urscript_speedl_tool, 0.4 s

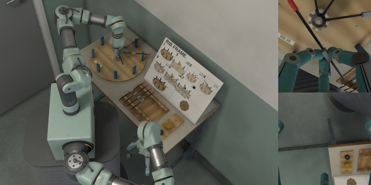R 87 1366 576, 0 100 0, -9 0 100, 142, tips 0 -82 147, 71 41 147, -71 41 147. L -63 1463 1263, 0 100 -1, 94 0 33, 6, tips 0 14 146, 7 -6 144, -7 -6 144. Base. Camera 1592, 4 83 56, 100 -4 0

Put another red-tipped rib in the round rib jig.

speedl(in_tool([0.000, 0.000, 0.000, 0.00, 0.00, 0.00]), a=5) # right
rq_move(0) # right
set_thumb([0.000, 0.000, 0.000]) # right
set_index([0.000, 0.000, 0.000]) # right
set_middle([0.000, 0.000, 0.000]) # right
speedl(in_tool([0.228, -0.021, 0.029, 0.01, 0.00, -0.69]), a=5) # left
rq_move(255) # left
set_thumb([0.000, 0.000, 0.000]) # left
set_index([0.000, 0.000, 0.000]) # left
set_middle([0.000, 0.000, 0.000]) # left
set_base([0.000, 0.000, 0.000])
